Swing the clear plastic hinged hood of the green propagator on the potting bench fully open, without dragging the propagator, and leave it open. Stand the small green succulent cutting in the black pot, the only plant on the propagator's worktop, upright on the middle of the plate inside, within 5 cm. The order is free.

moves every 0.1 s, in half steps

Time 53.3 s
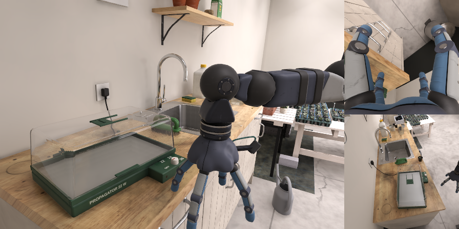C517 R523578351500600500449500414150t500414647i586500647m500586647r414500647e590514361

hold
R504492505499498502500t500504500i496500500m500496500r504500500
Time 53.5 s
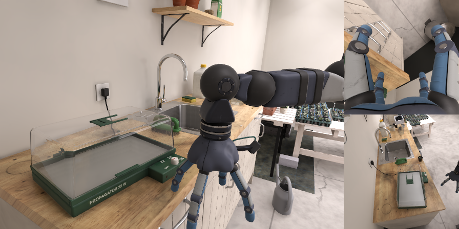C517 R524578351500600500449500414150t500414647i586500647m500586647r414500647e590514361

R509478517499498504500t500507500i493500500m500493500r507500500
R516476528499492512500t500510500i490500500m500490500r510500500
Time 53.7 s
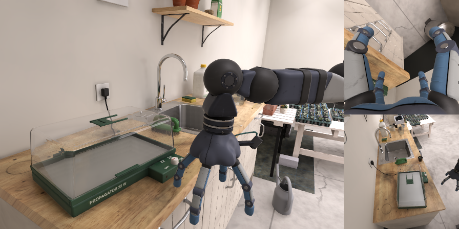C517 R525575353497600499450498413145t500419647i580500647m500580647r420500647e592515362

R522480537500482520500t500510500i490500500m500490500r510500500
R529486541502478524500t500509500i490500500m500489500r511500500
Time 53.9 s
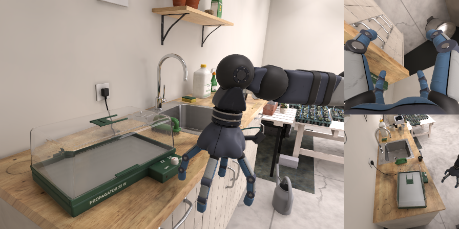C517 R526573356492600499456495411135t500424647i575500647m500575647r425500647e598518364

R529490541505476526500t500507500i489500500m500489500r511500500
R529492538506476528500t500505500i489500500m500489500r511500500
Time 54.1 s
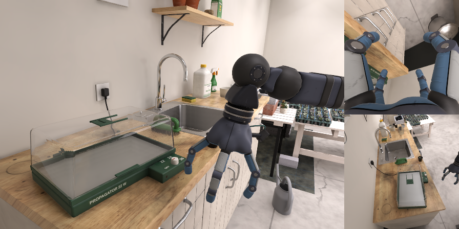C517 R530572362479598499467492406121t500431647i568500647m500567647r433500647e607522366

R527494537506476528500t500505500i489500500m500489500r511500500
R529494535509476527500t500506500i489500500m500489500r511500500
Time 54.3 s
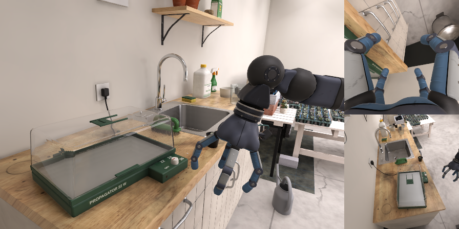C517 R532571365469595499476491403112t500433647i561500647m500561647r439500647e615524367

R530496533513476525500t500507500i489500500m500489500r511500500
R529498531515478527500t500508500i489500500m500489500r511500500
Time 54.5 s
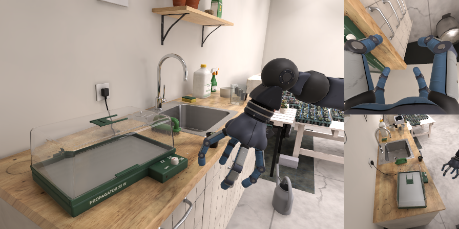C517 R535570368463593500484494402104t500437647i556500647m500556647r444500647e624525367

R528498532515480527500t500509500i489500500m500489500r511500500
R531498532518480526500t500509500i488500500m500488500r512500500
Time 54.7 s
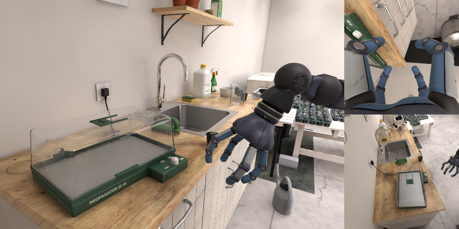C517 R538570372451587502494499400089t500443647i549500647m500548647r452500647e633526367

R529498531520480526500t500509500i488500500m500488500r512500500
R530500526522482524500t500509500i488500500m500488500r512500500
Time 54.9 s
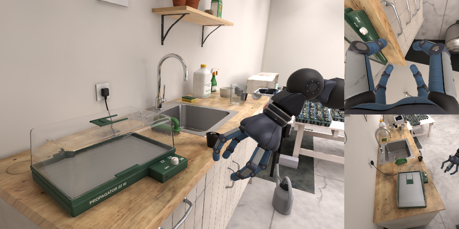C517 R541570375443582505501506400077t500449647i542500647m500541647r459500647e641525367

R530500526523484523500t500509500i488500500m500488500r512500500
R532500525526484522500t500510500i488500500m500488500r512500500
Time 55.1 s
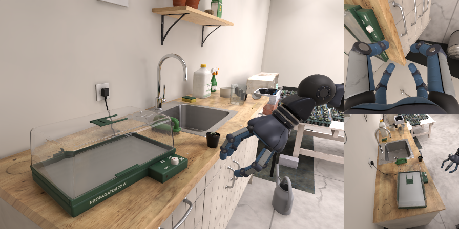C517 R544569378436577508507515401064t500454647i535500647m500535647r465500647e649524366

R532500525526484522500t500511499m500494499r506500499
R532500525527486521500t500512499i494500499m500494499r506500499
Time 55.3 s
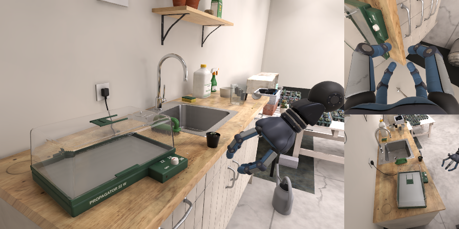C517 R547569381430570511511525404053t500461647i529500647m500530647r470500647e656522364

R533500523528488522500t500512500i495500500m500495500r505500500
R532500520530490521500t500511500m500496500r504500500
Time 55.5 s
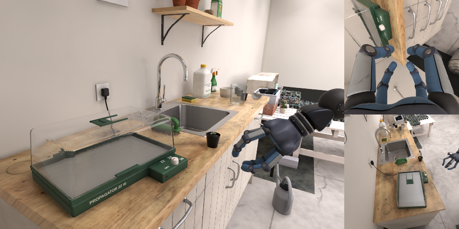C517 R551569383424563515513537408043t500468647i527500647m500527647r473500647e662520362

R532498520531490519500t500503499i492500498m500494498r506500498
R531498519531492519500t500511495i480500491m500480491r520500491
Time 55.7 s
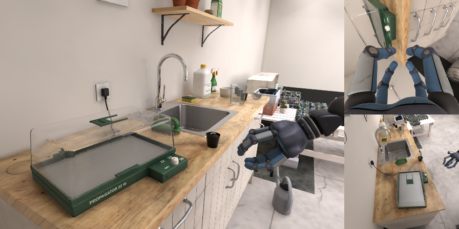C517 R554569385419556519513548413037t500472646i523500646m500524646r476500646e667518360

R531498516529492518500t500502500i501500500m500500501r500500501
R523498513526494512500t500505499i495500498m500495498r505500498
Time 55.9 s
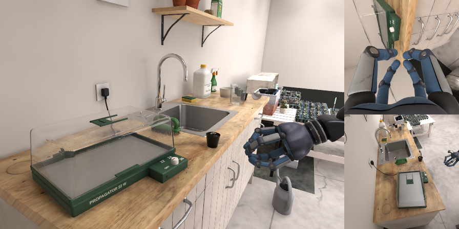C517 R557568387416549522512558419025t500476645i517500644m500518644r482500644e671516357

R511496506518496509500t500510497i490500495m500489495r511500495
R506496505511498506500t500499501i507500502m500506502r494500502
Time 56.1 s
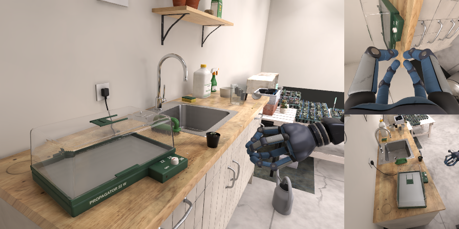C517 R558568388414545523512563423016t500481643i512500642m500513641r487500641e672515357

hold
R500500500502500501500
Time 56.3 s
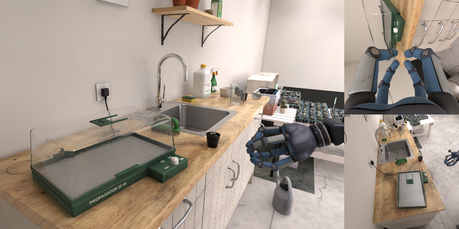C517 R558568388414544524511563423029t500476646i522500645m500521645r479500645e673514357

Re498500493
R499500502t500499501i502500501e496500489
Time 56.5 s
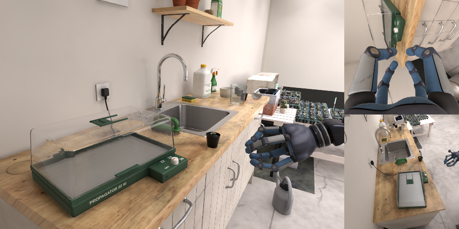C517 R558568388413544524511564424033t500475646i525500646m500524646r476500646e673514358

hold
Rm500501500r499500500
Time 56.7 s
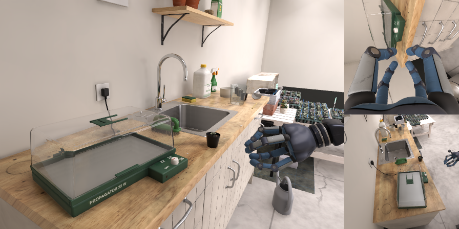C517 R558568388413544524511564424034t500475647i525500647m500525646r475500646e672514356

hold
B501503498
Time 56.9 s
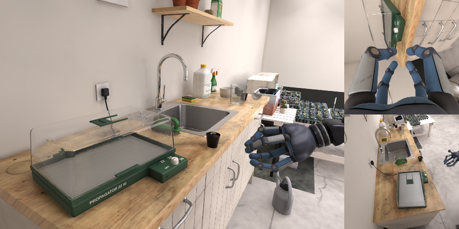C517 R558568388413544524511564424035t500475647i525500647m500525646r475500646e672514356

B503510493
B506520487
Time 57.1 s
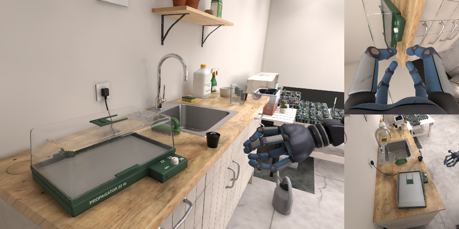C517 R556568387414544525510564424035t500475647i525500647m500525646r475500646e671514355

B509530480
B511539473
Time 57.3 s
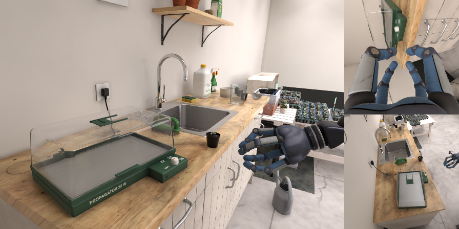C517 R552568384414544528508564423035t500475647i525500647m500525646r475500646e666514349

B514547468
B516554464
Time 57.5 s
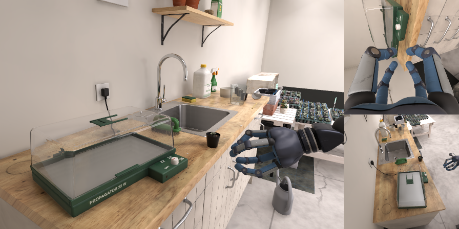C517 R547568382416544531505564423035t500475647i525500647m500525646r475500646e658514341

B518559460
B520562457
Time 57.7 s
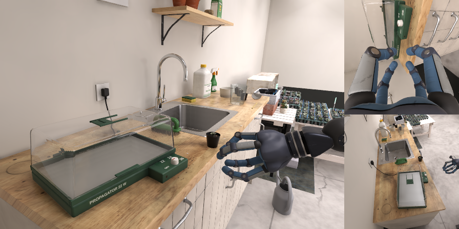C517 R535568377418544537499564423035t500475647i525500647m500525646r475500646e646514330

B521564456
B520565456
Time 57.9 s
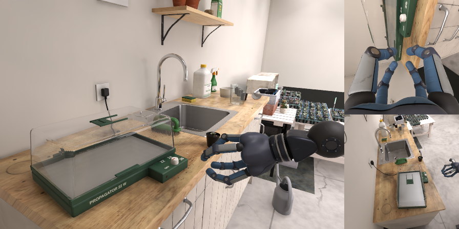C517 R525568374421544543494564423035t500475647i525500647m500525646r475500646e633514320

B520564457
B519561458
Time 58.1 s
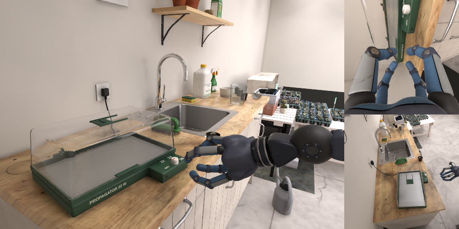C517 R517568371423544546490564423035t500475647i525500647m500525646r475500646e619514310

B518556461
B516551465
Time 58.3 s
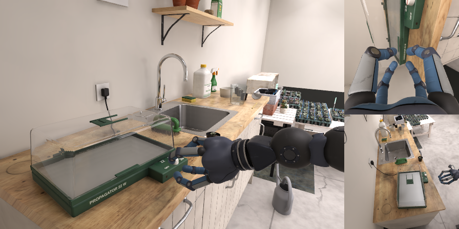C517 R506568369427544552484564424035t500475647i525500647m500525646r475500646e606514302

R502500501 B513544470
B510536475
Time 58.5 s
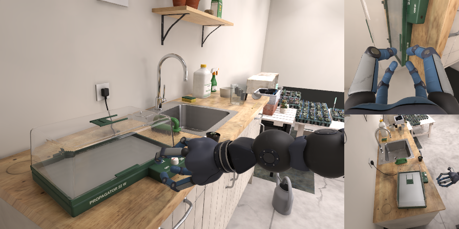C517 R499568368429544555481564425035t500475647i525500647m500525646r475500646e595514297

B508527482
B505517488
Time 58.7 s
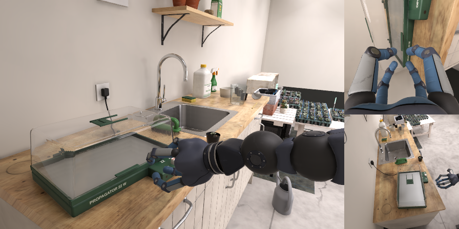C517 R495568368430544557479564426035t500475647i525500647m500525646r475500646e588514294

B502507495
hold
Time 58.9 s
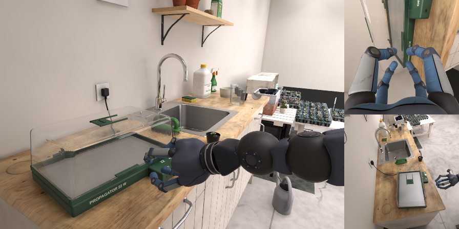C517 R495568368431544557479564426035t500475647i525500647m500525646r475500646e586514293

hold
hold
hold
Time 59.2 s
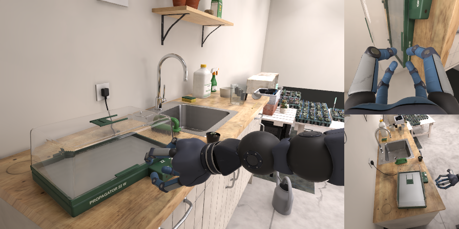C517 R495568368431544557479564426035t500475647i525500647m500525646r475500646e587514293

R489516507502500504500
R479534514507498508500
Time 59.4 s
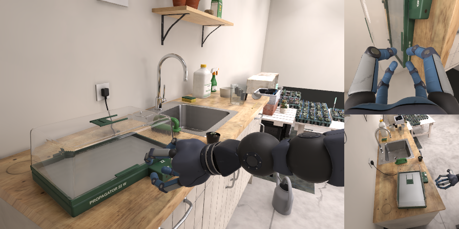C517 R494569368430543557478564426035t500475647i525500647m500525646r475500646e586515293

R470544522510498513500
R466546524514500518500
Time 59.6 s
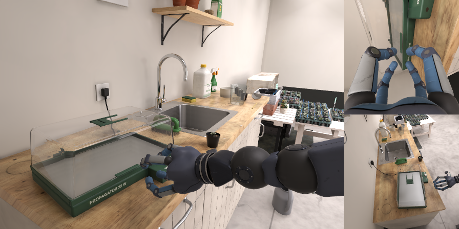C517 R491574370428537558476566428035t500475647i525500647m500525646r475500646e580518295

R462542529518500522500
R462536529520498523500
